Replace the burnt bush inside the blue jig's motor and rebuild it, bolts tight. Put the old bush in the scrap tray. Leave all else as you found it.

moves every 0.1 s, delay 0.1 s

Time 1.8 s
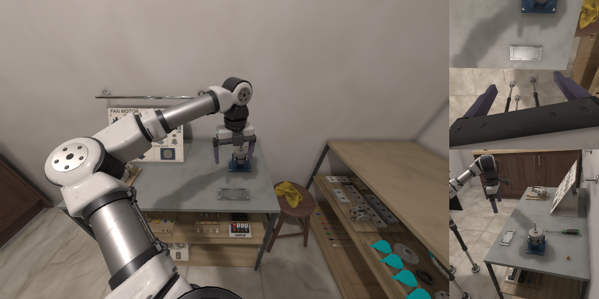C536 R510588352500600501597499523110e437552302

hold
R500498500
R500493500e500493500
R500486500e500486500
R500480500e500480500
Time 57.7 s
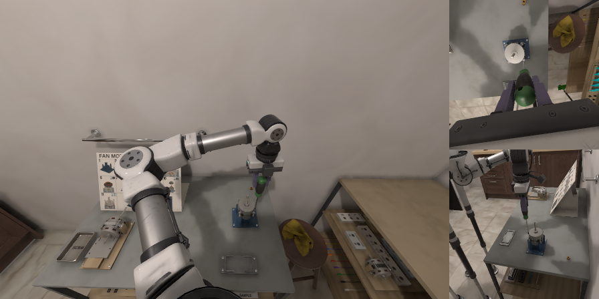C536 R535612343500600500600500498033e449568318

R500510500500562500500
R500511500500557500500
R500510500500537500500
R500508500
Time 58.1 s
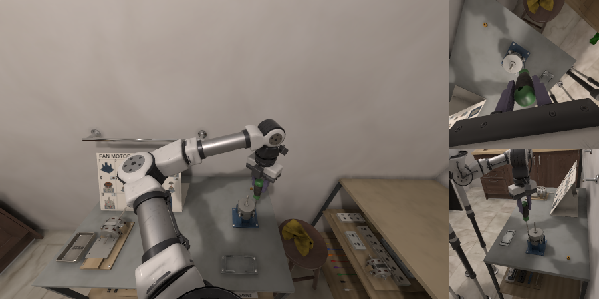C536 R535616343500600501563500422033e448574319

hold
R500502500500500500500
hold
hold
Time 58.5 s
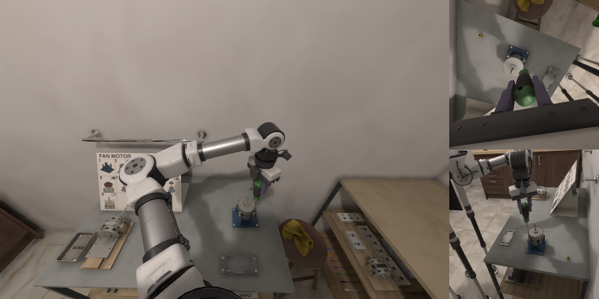C536 R535617343500600501552501415033e448575319

R500502500500475500500
R501502501500451500500
R501502501500440500500
R501502501500439500500
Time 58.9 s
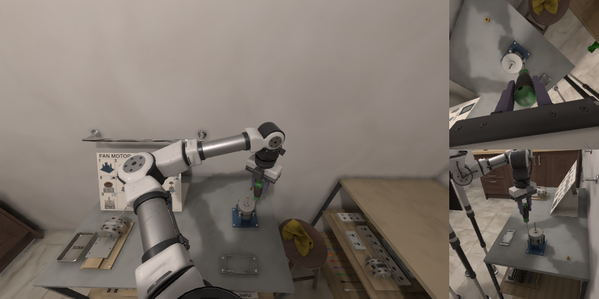C536 R535617343500600501583500445033e448573319

R500502501500439500500
R500501501500439500500
R500501501501439500500
R500501501501439500500
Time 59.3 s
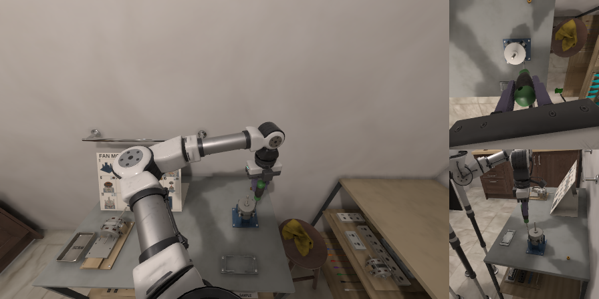C536 R535617343500600500596500529033e448568318

R500501501500440500500
R500502501500440500500
R500502501501440500500
R500502501501439500500
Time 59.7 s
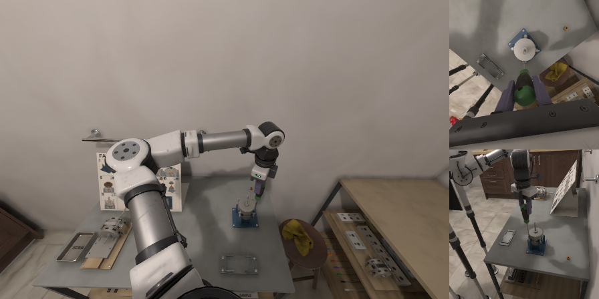C536 R535617344500600500540500592033e448561316

R500502501501439500500
R500502501500440500500e499500499
R499502501501440500500e498504500
R499502501501440500500e498505501
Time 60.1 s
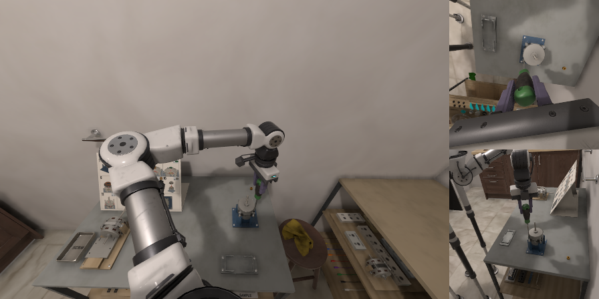C536 R535617344500600500455500589033e449555314

R499502501501440500500e498502500
R499502501500440501500
R499502500500440501500e499502500
R499502500501440501500
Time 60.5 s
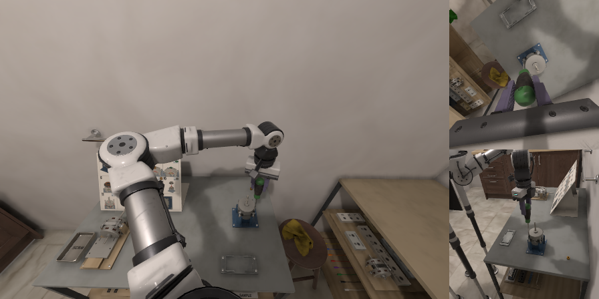C536 R535617344500600500403501523033e449555314

R499502500501440501500e499505501
R500501500500443500500e499504501
R500497500500464501500
R500494500500490500500
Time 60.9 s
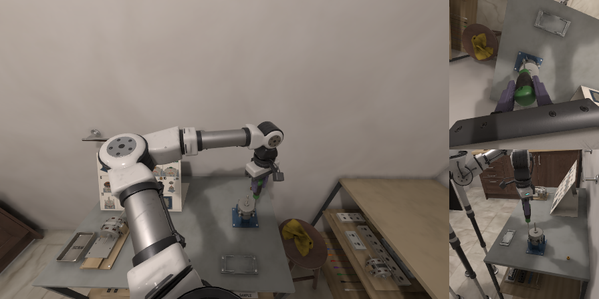C536 R534617344501600500417501445033e448557314

R500493500501523500500
R500496500500548500500
R501500501500560500500
R501501501500561500500e500514505
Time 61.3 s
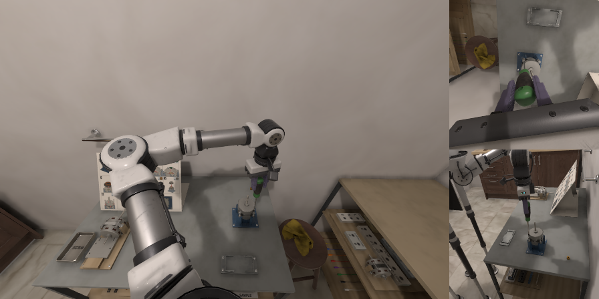C536 R535615343500600500402500483033e448558315

R500500500500561500500
R500499500500562500500
R501500500500562499500
R501500500500562500500
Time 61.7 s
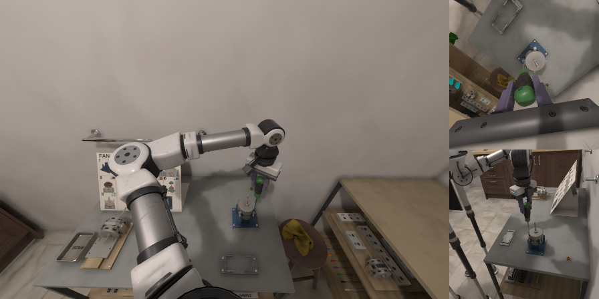C536 R535615344500600501425500566033e448564317

R501500500500562500500
R501500500500562500500
R501500499499562500500
R500500499499562500500e501498500
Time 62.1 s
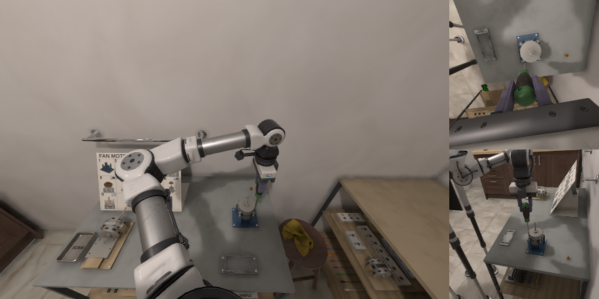C536 R535615344500600501504499600033e448570318

R500500500500562500500
R500499500500562500500
R500500499500562500500e499497499
R500500499500561500500e498494498
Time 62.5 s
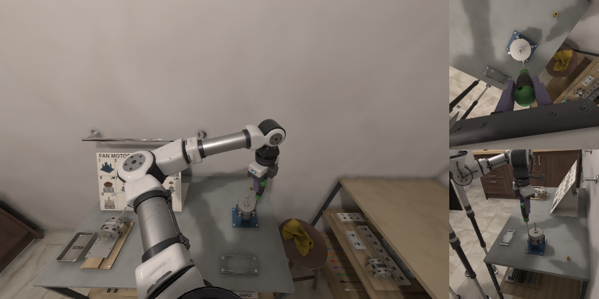C536 R535615343500600500581500559033e449572319

R499500499500562500500
R500500499499562500500e499501500
R499500500500562500500e499494498
R499500500500562500500
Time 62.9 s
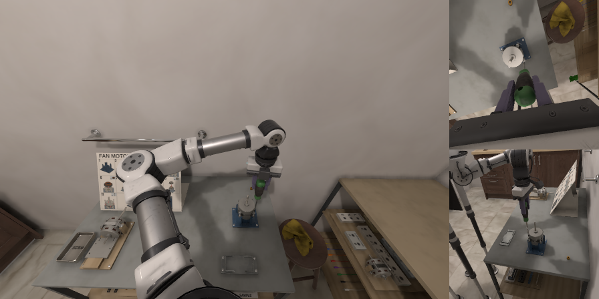C536 R535615343500600500596500474033e448571318

R499501500500562500500
R500503500500558500500
R500505500500537500500
R500505499500514500500
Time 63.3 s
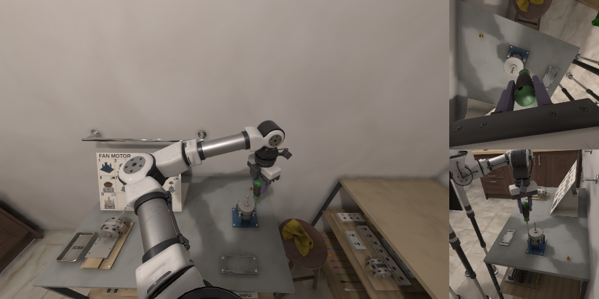C536 R535616343500600501545500410033e448574319

R500503500
R500501500500500500500
hold
R500501500
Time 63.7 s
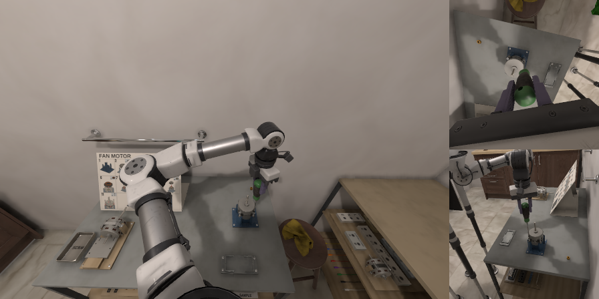C536 R535617343500600501540500408033e448575319

R500501500500496500500
R500501501500475500500
R500501501500452500500
R501501501500440500500
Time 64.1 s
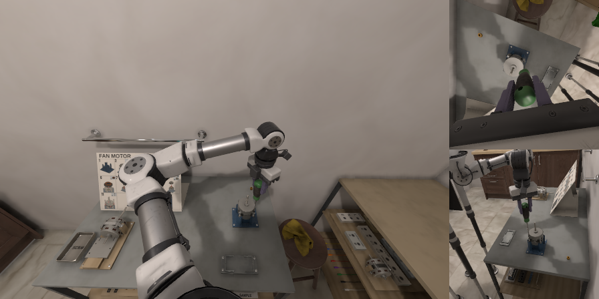C536 R535617343500600500552500415033e448575319

R501501500501438500500
R501501500501438500500
R501501501500438500500
R501501501500438500500
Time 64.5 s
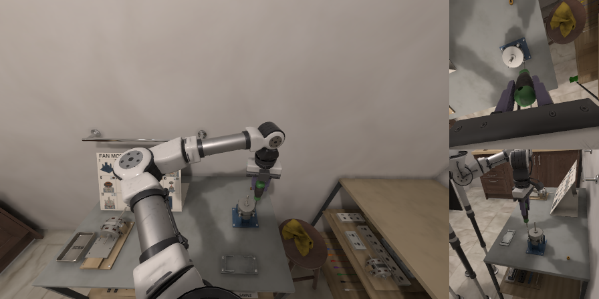C536 R535617343500600501600500497033e448569318

R500501501501438500500
R500502501501438500500
R500502501501438500500
R500502501500438500500
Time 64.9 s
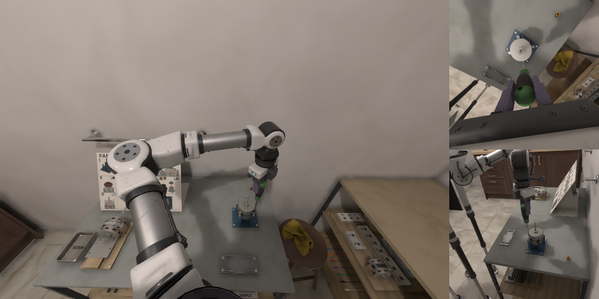C536 R535617343500600500565500576033e448562316

R500502502500438500500
R499502501501438500500e500495498
R499502501501438500500e499500499
R499502501501438500500e500496498
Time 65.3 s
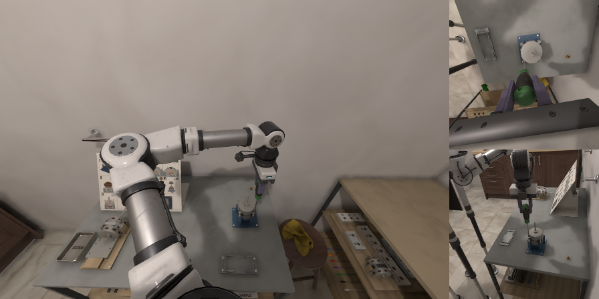C536 R535617344500600500481500598033e449556315

R499502501501438500500e498501499
R499502501501438501500
R499502501500438501500e499504501
R499502500501438501500e499502500
